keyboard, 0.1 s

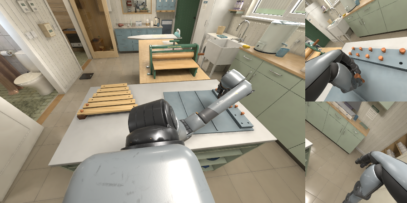R 540 248 -85, 0 100 0, 99 0 12, 96, tips 17 -13 122, 29 106 123, 6 107 125, -18 107 121. L 451 457 497, 2 100 0, -55 1 -83, 8, tips 17 -34 123, 25 -60 125, 6 -58 125, -13 -41 58. Base. Head 83 45. Camera 587, 0 70 71, 100 0 0

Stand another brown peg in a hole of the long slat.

L> a22 w11 q2 x8
